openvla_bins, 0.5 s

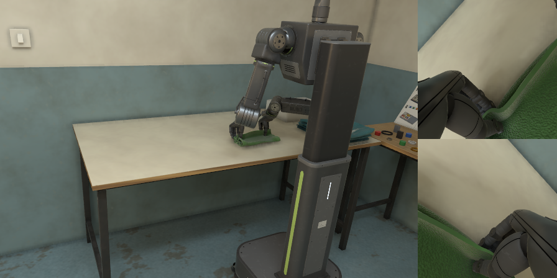R 302 -30 1932, 1 98 22, -44 -19 87, 7, tips 12 22 104, 19 42 105, 5 42 106, -11 40 103, -23 40 92. L 157 -4 1845, 1 98 22, 44 19 -88, 7, tips 13 -22 105, 18 -41 105, 4 -41 107, -11 -39 102, -23 -40 92. Base. Camera 658, 6 -93 -36

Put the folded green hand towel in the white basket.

135 103 107 147 126 137 1 128 129 127 128 128 128 128 128 128 128 128 128 128 128 128 130 99 117 147 133 138 2 128 128 128 128 128 128 128 128 128 128 128 128 128 128 128 128 128 128
